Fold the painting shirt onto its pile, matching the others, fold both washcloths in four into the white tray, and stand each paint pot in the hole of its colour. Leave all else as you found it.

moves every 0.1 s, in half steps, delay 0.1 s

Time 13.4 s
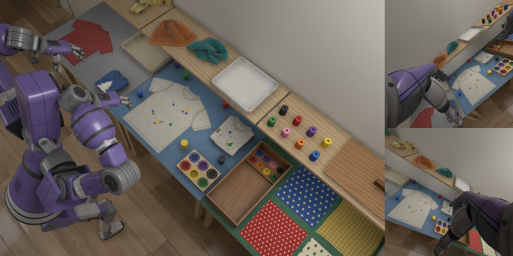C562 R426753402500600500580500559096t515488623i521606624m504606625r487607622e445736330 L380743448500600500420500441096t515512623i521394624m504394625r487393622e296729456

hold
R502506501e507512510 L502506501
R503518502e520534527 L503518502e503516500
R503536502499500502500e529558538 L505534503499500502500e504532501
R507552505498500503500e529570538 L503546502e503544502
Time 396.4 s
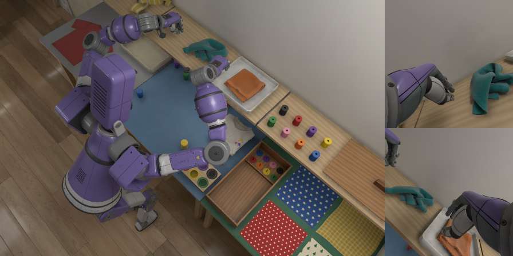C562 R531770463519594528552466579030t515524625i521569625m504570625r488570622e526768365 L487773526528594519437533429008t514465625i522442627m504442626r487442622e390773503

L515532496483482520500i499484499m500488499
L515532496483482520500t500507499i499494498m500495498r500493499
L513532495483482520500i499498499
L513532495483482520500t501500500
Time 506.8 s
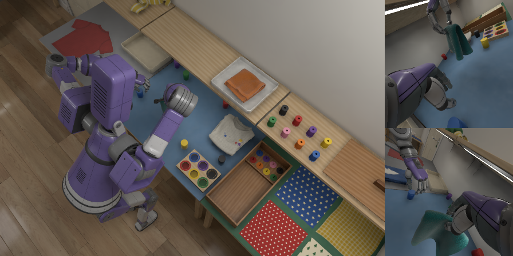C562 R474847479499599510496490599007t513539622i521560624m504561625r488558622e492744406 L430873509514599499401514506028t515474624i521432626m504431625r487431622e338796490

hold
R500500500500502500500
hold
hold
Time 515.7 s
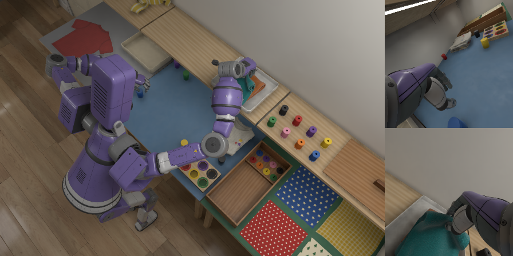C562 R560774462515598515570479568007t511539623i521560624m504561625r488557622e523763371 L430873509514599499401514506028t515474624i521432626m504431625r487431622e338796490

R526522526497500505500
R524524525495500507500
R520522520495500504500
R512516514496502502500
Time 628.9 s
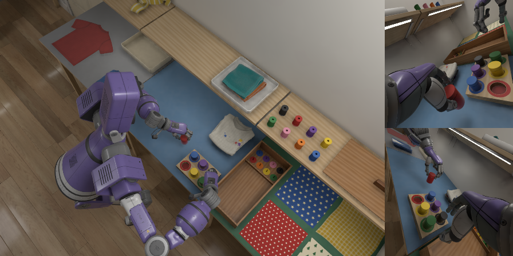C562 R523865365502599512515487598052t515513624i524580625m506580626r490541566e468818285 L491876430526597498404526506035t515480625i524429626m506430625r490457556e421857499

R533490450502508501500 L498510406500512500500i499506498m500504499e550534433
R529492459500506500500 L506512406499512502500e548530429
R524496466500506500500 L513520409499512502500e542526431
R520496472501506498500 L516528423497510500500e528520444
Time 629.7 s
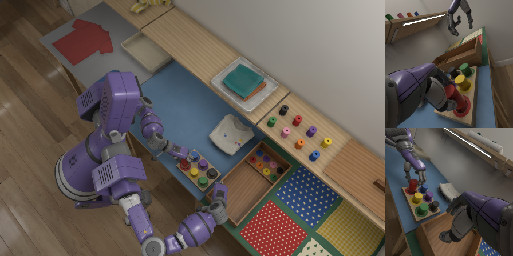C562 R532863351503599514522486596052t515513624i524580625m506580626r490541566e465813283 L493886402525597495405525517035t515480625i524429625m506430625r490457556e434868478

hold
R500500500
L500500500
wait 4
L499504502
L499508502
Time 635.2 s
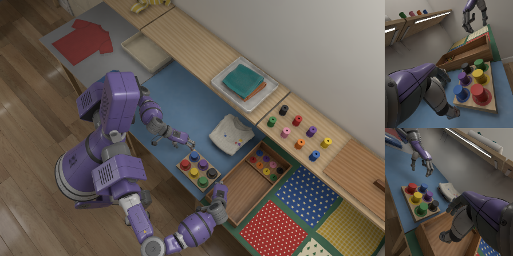C562 R532863351504599513523486596052t515513624i524580625m506580626r490541566e465813283 L492875421523597496404523517070t515496624i524411625m506411625r490460566e430861491

L493484589
L491484592502500504500
L489486591501500506500
L488486592
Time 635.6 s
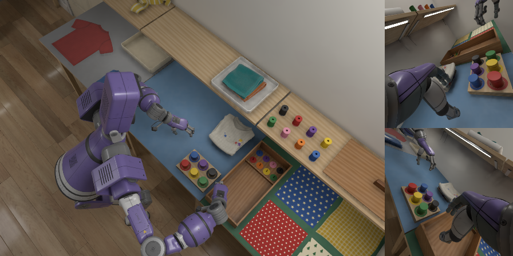C562 R532863351504599513523486596052t515513624i524580625m506580626r490541566e465813283 L491872440520598497403520516070t515496624i524411625m506411625r490460566e419851505

L488488592500500503500e427430551
L487492591501500506500e430426543
L486494588
L488496575500500503500
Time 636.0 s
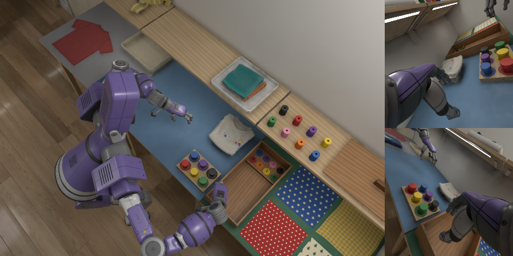C562 R532862351504599513523486596052t515513624i524580625m506580626r490541566e465813283 L488870459517599497403517517070t515496624i524411625m506411625r490460566e404837516

L490498559500500503500
L494498533
L499500512
hold
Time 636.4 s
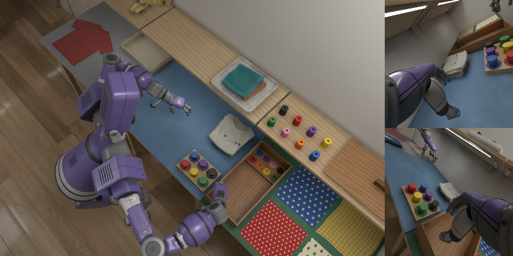C562 R532863351504599513523486596052t515513624i524580625m506580626r490541566e465813283 L487869469516599498403516517070t515496624i524411625m506411625r490460566e395827519

hold
hold
hold
hold
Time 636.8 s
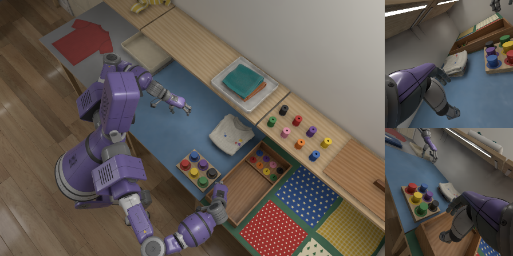C562 R532863351504599513523486596052t515513624i524580625m506580626r490541566e465813283 L487869469516599498403516517070t515496624i524411625m506411625r490460566e395828519

hold
hold
hold
hold
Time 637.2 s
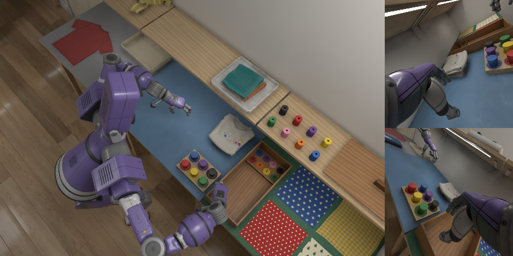C562 R532863351504599513523486596052t515513624i524580625m506580626r490541566e465813283 L487869469516599498403516517070t515496624i524411625m506411625r490460566e395828519

done
